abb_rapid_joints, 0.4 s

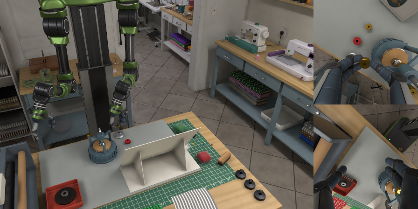R joints 25 0 122 -14 -85 -162, 441 -420 1071, -1 0 -100, -68 73 1, 90, tips 0 -54 146, 12 53 146, -12 53 147. L joints -27 5 105 21 -76 148, 479 -25 1009, 0 1 -100, 49 -87 -1, 15, tips 0 16 144, 12 -16 146, -12 -16 147. Torso joints 779. Base. Camera 1696 -336 1971, -76 35 -55, 42 91 0
T_ROB_R: MoveAbsJ [25.2,-0.3,122.3,-14.0,-84.7,-161.5], vmax, fine, tool0;
T_ROB_R: g_MoveTo 89.6;
T_ROB_R: Set_thumb [0.0,-54.0,145.6];
T_ROB_R: Set_index [11.5,52.6,146.3];
T_ROB_R: Set_middle [-11.5,52.8,146.7];
T_ROB_L: MoveAbsJ [-27.1,5.2,105.0,21.0,-76.2,147.8], vmax, fine, tool0;
T_ROB_L: g_MoveTo 15.5;
T_ROB_L: Set_thumb [0.0,16.5,144.5];
T_ROB_L: Set_index [11.5,-15.9,146.3];
T_ROB_L: Set_middle [-11.5,-16.4,146.5];
Set_torso [779.3];
Set_base [0.0,0.0,0.0];

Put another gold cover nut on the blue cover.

T_ROB_R: MoveAbsJ [25.2,-0.3,122.4,-14.0,-84.7,-161.5], vmax, fine, tool0;
T_ROB_R: g_MoveTo 89.9;
T_ROB_R: Set_thumb [0.0,-54.3,145.6];
T_ROB_R: Set_index [11.5,52.1,146.1];
T_ROB_R: Set_middle [-11.5,53.1,146.7];
T_ROB_L: MoveAbsJ [-35.2,10.1,105.2,8.2,-76.1,167.9], vmax, fine, tool0;
T_ROB_L: g_MoveTo 1.0;
T_ROB_L: Set_thumb [0.0,8.2,141.0];
T_ROB_L: Set_index [11.5,-7.5,143.5];
T_ROB_L: Set_middle [-11.5,-8.1,144.0];
Set_base [0.1,-0.1,0.0];
